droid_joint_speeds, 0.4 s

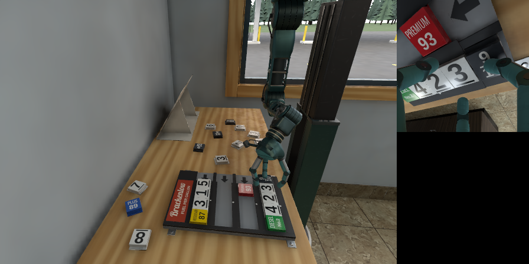R joints -91 -7 110 -36 -72 -113, 136 344 53, 0 23 -97, -87 -48 -11, 72, tips 0 -46 153, 36 21 153, -39 23 153. Torso joints 812. Base. Camera 301 976 573, 12 -88 -47, -99 -13 -1

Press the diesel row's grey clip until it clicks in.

[0.56, -0.26, 0.50, 0.17, -0.26, -0.17, 0.32, 0.000, -0.018, 0.000, 0.004, 0.001, -0.005, -0.013, 0.008, 0.000, 0.001, 0.000, 0.000, 0.000]
